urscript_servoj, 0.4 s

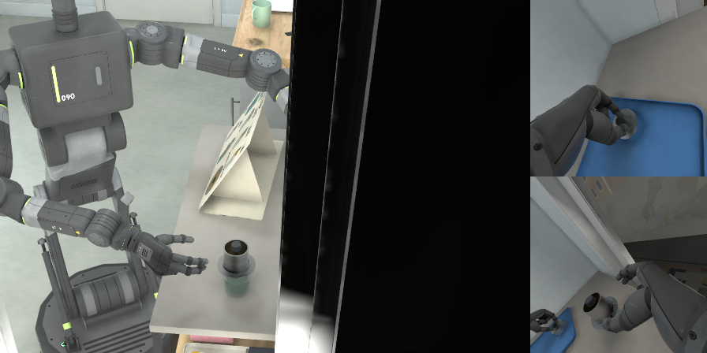R joints 50 13 -58 69 58 -18 65, 613 98 168, 6 94 -34, 100 -7 0, 77, tips 15 0 124, 24 92 126, 6 93 125, -10 40 66, -21 39 59. L joints 71 59 -92 56 88 -32 6, 574 535 57, 1 0 -100, -99 -13 -1, 4, tips 15 -33 124, 16 -60 125, 6 -44 66, -10 -40 58, -21 -40 53. Torso joints 380. Base. Camera 1769 -350 1311, -70 38 -60, 46 89 3
servoj([0.8734, 0.2342, -1.0083, 1.2100, 1.0206, -0.3215, 1.1403]) # right
rq_move(50) # right
set_thumb([0.015, 0.000, 0.124]) # right
set_index([0.024, 0.092, 0.126]) # right
set_middle([0.006, 0.093, 0.125]) # right
set_ring([-0.010, 0.040, 0.066]) # right
set_little([-0.021, 0.039, 0.059]) # right
servoj([1.2365, 1.0365, -1.6061, 0.9727, 1.5427, -0.5524, 0.1111]) # left
rq_move(244) # left
set_thumb([0.015, -0.033, 0.124]) # left
set_index([0.016, -0.060, 0.125]) # left
set_middle([0.006, -0.044, 0.066]) # left
set_ring([-0.010, -0.040, 0.058]) # left
set_little([-0.021, -0.040, 0.053]) # left
set_torso([0.380])
set_base([0.000, 0.000, 0.0000])

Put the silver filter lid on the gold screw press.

servoj([0.8737, 0.2349, -1.0102, 1.2083, 1.0246, -0.3191, 1.1376]) # right
set_middle([0.006, 0.092, 0.125]) # right
set_ring([-0.010, 0.040, 0.065]) # right
set_little([-0.021, 0.040, 0.059]) # right
servoj([1.3632, 1.0824, -1.6095, 1.1837, 1.3936, -0.6892, 0.2733]) # left
rq_move(255) # left
set_thumb([0.016, -0.046, 0.120]) # left
set_index([0.018, -0.048, 0.121]) # left
set_middle([0.006, -0.045, 0.063]) # left
set_ring([-0.010, -0.041, 0.057]) # left
set_little([-0.022, -0.041, 0.051]) # left
set_base([0.000, 0.000, -0.0003])
